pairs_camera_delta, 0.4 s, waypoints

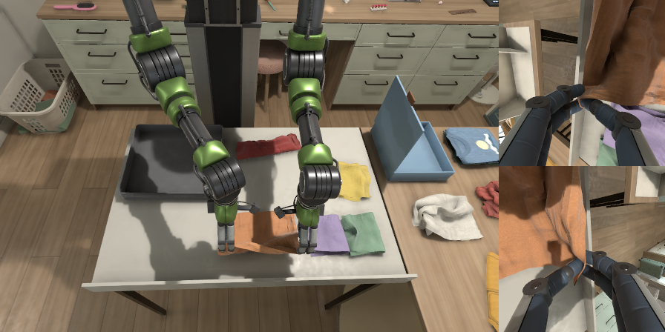R -60 211 754, -1 94 35, 5 35 -94, 0, tips 0 -6 146, 12 5 147, -12 6 148. L 145 219 759, -1 93 36, -5 -36 93, 0, tips 0 5 145, 12 -5 147, -12 -4 147. Base. Camera 868, 3 -55 -83

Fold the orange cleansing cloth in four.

R: position x=-1 y=+40 z=+24 rotation rx=+8.4 ry=+0.1 rz=+0.3 thumb thumb_x=+0 thumb_y=+17 thumb_z=-9 index index_x=+0 index_y=-14 index_z=-7 middle middle_x=+0 middle_y=-15 middle_z=-7 | L: position x=-1 y=+45 z=+21 rotation rx=+8.3 ry=+0.0 rz=+0.3 grip=+1 thumb thumb_x=+0 thumb_y=-15 thumb_z=-8 index index_x=+0 index_y=+13 index_z=-6 middle middle_x=+0 middle_y=+12 middle_z=-7 | base forward=+0 left=+0 turn_left=+0.0
